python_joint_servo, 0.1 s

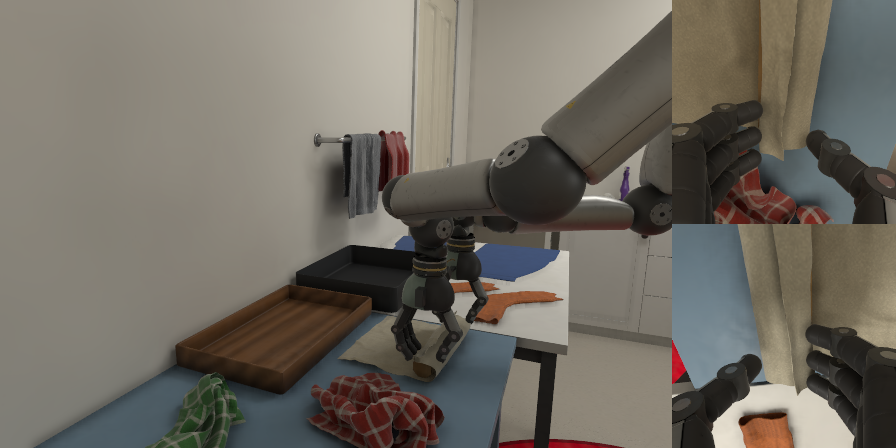R joints 5 -1 -18 89 16 -94 5, 476 -131 55, 0 0 -100, 100 -6 0, 36, tips 0 -28 145, 23 26 147, 0 26 147, -23 26 146. L joints 42 15 -61 69 -81 -47 125, 489 75 56, 0 0 -100, -100 6 0, 36, tips 0 28 145, 23 -26 147, 0 -26 147, -23 -26 147. Torso joints 902. Camera 283 869 448, 43 -88 -19, -90 -44 0
right.servo_j([0.081, -0.010, -0.317, 1.553, 0.278, -1.634, 0.095])
right.gripper.move(0.036)
right.move_thumb(0.000, -0.028, 0.145)
right.move_index(0.023, 0.026, 0.147)
right.move_middle(0.000, 0.026, 0.147)
right.move_ring(-0.023, 0.026, 0.146)
left.servo_j([0.730, 0.259, -1.059, 1.210, -1.417, -0.823, 2.177])
left.gripper.move(0.036)
left.move_thumb(0.000, 0.028, 0.145)
left.move_index(0.023, -0.026, 0.147)
left.move_middle(0.000, -0.026, 0.147)
left.move_ring(-0.023, -0.026, 0.147)
torso.move(0.902)

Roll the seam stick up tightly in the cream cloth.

right.servo_j([0.109, -0.021, -0.306, 1.514, 0.274, -1.625, 0.089])
right.move_index(0.023, 0.025, 0.147)
left.servo_j([0.728, 0.236, -1.029, 1.159, -1.400, -0.841, 2.125])
left.move_middle(0.000, -0.026, 0.146)
left.move_ring(-0.023, -0.026, 0.146)
